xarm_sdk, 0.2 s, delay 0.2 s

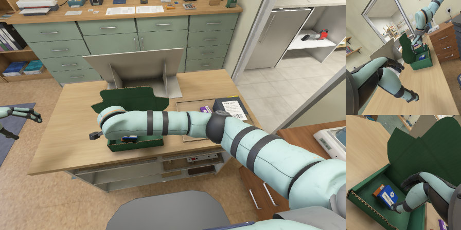R 427 124 954, 0 0 -100, 100 0 0, 48, tips 12 8 105, 18 68 106, 3 68 105. L 409 426 1044, -8 -35 -93, -53 81 -26, 70, tips 13 2 104, 18 -81 105, 4 -81 105. Base. Head -8 50. Camera 93 -6 1451, 60 -9 -80, -14 -99 1
right.set_servo_cartesian([426.6, 124.0, 953.9, 179.8, -0.1, 90.3])
right.set_gripper_position(502)
right.move_thumb(12.3, 8.0, 104.8)
right.move_index(18.1, 68.3, 105.6)
right.move_middle(3.2, 68.1, 105.5)
left.set_servo_cartesian([408.7, 426.3, 1043.5, -164.6, -14.3, -151.0])
left.set_gripper_position(739)
left.move_thumb(12.8, 1.8, 104.4)
left.move_index(17.7, -80.7, 105.1)
left.move_middle(3.8, -81.1, 105.0)
base.move(0.0, 0.0, 0.0)
head.move(-7.9, 49.9)

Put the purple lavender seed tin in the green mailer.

right.set_servo_cartesian([415.2, 19.0, 976.1, 180.0, 0.2, 90.2])
right.set_gripper_position(850)
right.move_thumb(12.3, -10.0, 103.8)
right.move_index(18.1, 88.0, 104.7)
right.move_middle(3.2, 88.7, 105.6)
left.set_servo_cartesian([408.6, 425.1, 1043.9, -164.7, -14.3, -150.9])
left.set_gripper_position(741)
left.move_thumb(12.8, 2.0, 104.3)
left.move_index(17.7, -80.1, 105.0)
left.move_middle(3.7, -80.4, 104.8)
base.move(0.1, -0.1, 0.0)
head.move(-7.8, 49.9)
